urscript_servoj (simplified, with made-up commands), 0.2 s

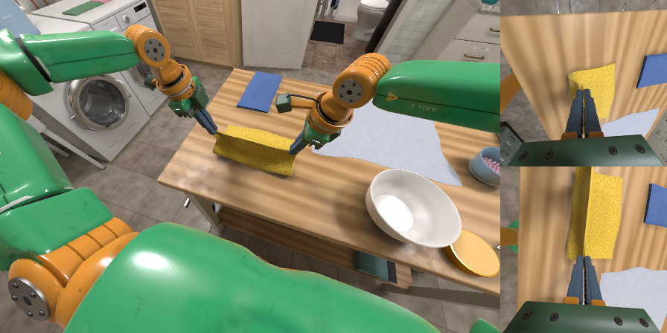R joints 123 14 -119 90 -61 57 -28, 411 0 111, 19 21 -96, 98 2 20, 2. L joints -42 124 40 97 120 -64 -64, 409 231 111, 20 -21 -96, 98 2 20, 3. Torso joints 770. Camera 120 23 464, 50 17 -85, 32 -95 0
right: servoj([2.1506, 0.2399, -2.0759, 1.5678, -1.0652, 0.9974, -0.4850])
right: rq_move(247)
left: servoj([-0.7320, 2.1677, 0.6932, 1.6972, 2.0933, -1.1169, -1.1151])
left: rq_move(247)
set_torso([0.770])

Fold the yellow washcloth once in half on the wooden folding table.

right: servoj([2.0543, 0.1817, -2.0911, 1.3525, -1.0851, 0.9913, -0.6247])
right: rq_move(255)
left: servoj([-0.8804, 2.2822, 0.7385, 1.5100, 2.1241, -1.0321, -1.1801])
left: rq_move(255)
